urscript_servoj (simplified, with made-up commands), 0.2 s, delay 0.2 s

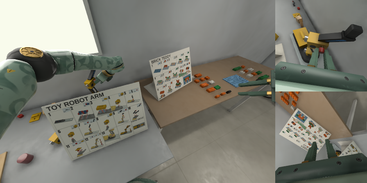R joints 109 98 -89 114 -90 66 87, 477 -422 301, 57 40 -72, -82 18 -55, 27. L joints 109 15 -123 66 -147 118 89, 638 289 190, 13 74 -66, 98 -19 -1, 17. Torso joints 253. Base. Head 3 46. Camera 183 4 569, 70 3 -72, 5 -100 0
right: servoj([1.9014, 1.7138, -1.5567, 1.9856, -1.5662, 1.1570, 1.5178])
right: rq_move(192)
left: servoj([1.9059, 0.2654, -2.1511, 1.1452, -2.5727, 2.0563, 1.5580])
left: rq_move(216)
set_torso([0.253])
set_base([0.000, 0.000, 0.0000])
set_head([0.0479, 0.7980])

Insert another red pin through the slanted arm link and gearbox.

right: servoj([1.9015, 1.7131, -1.5561, 1.9866, -1.5678, 1.1574, 1.5199])
left: servoj([1.9051, 0.2842, -2.1523, 1.1453, -2.5752, 2.0406, 1.5539])
left: rq_move(218)
set_base([0.000, 0.000, -0.0006])
